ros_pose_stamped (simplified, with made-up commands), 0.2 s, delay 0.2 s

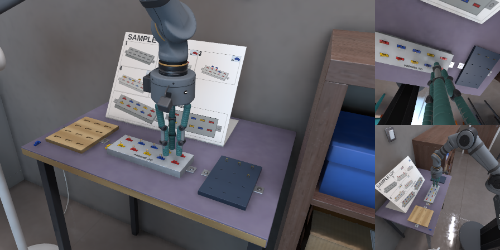R 619 -145 57, 1 -1 -100, 87 -50 1, 22. Base. Camera 84 -426 441, 81 36 -46, 43 -90 4
pose: {position: {x: 0.6192, y: -0.1450, z: 0.0566}, orientation: {x: 0.865, y: 0.502, z: 0.001, w: 0.004}}
gripper: {position: 0.0220}
base: {forward: 0.0000, left: 0.0000, turn_left: 0.000}

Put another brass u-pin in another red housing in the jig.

pose: {position: {x: 0.6380, y: -0.2541, z: 0.0560}, orientation: {x: 0.865, y: 0.502, z: 0.008, w: 0.013}}
